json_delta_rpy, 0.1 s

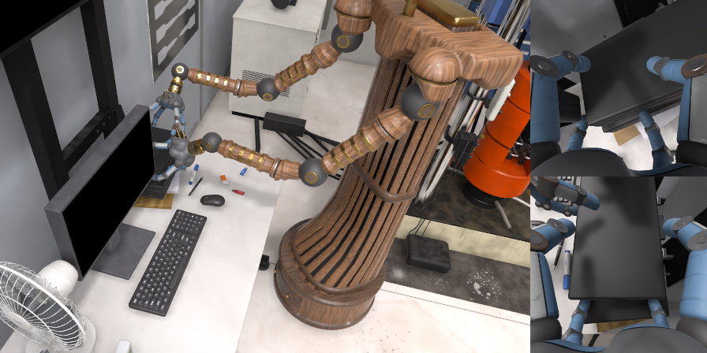R 799 -468 202, 44 56 -70, 34 -83 -44, 177, tips 0 -94 179, 95 0 179, -5 102 176, -100 7 177. L 853 -277 194, 66 -48 -58, -39 -87 28, 138, tips 0 69 179, 69 0 179, 3 -88 178, -70 -1 179. Camera 1067 1128 1407, -34 -66 -67, -92 37 10

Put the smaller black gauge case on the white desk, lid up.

{"right": {"position": {"x": 0.8, "y": 0.7, "z": -0.8}, "grip": 0.83, "middle": {"middle_x": 0.6, "middle_y": -1.2, "middle_z": 0.7}, "ring": {"ring_x": 1.6, "ring_y": -0.3, "ring_z": -0.2}}, "left": {"grip": 0.63, "middle": {"middle_x": -0.6, "middle_y": 3.0, "middle_z": -0.9}}}
